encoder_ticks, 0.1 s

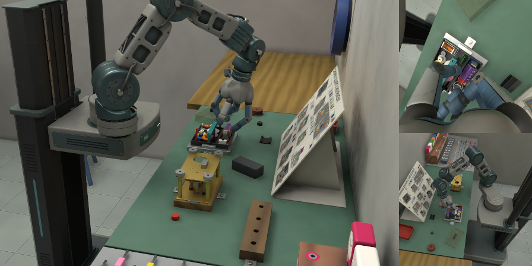R joints 60 -95 29 98 -19 60 63, 402 123 65, -22 4 -98, 96 -19 -22, 31, tips 0 -24 158, -23 0 98, 0 26 157, -21 0 124. Torso joints 536. Base. Camera 650 -1205 617, -23 89 -40, 97 26 2
2729,962,2373,3167,1830,2736,2764,31,0,-24,158,-23,0,98,0,26,157,-21,0,124,536,0,0,2048

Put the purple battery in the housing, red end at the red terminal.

2750,937,2327,3209,1856,2695,2908,32,0,-24,158,-23,0,98,0,26,157,-21,0,124,536,0,0,2048
